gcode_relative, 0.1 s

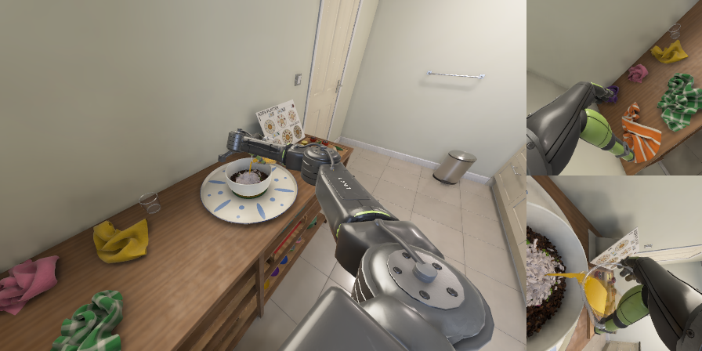R 641 -503 202, -15 -64 -76, 88 -44 20, 96, tips 16 -9 124, 21 115 118, 4 105 126, -12 102 123, -28 101 104. L 292 439 468, 0 0 -100, -100 0 0, 96, tips 15 12 123, 21 -106 124, 4 -106 125, -13 -107 122, -28 -104 102. Base. Head -40 37. Camera 90 -56 614, 61 -51 -61, -64 -77 0

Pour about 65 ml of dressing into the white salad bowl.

T1 G91 G1 X0.0 Y0.0 Z0.0 A0.0 B0.0 C0.0 S89.7
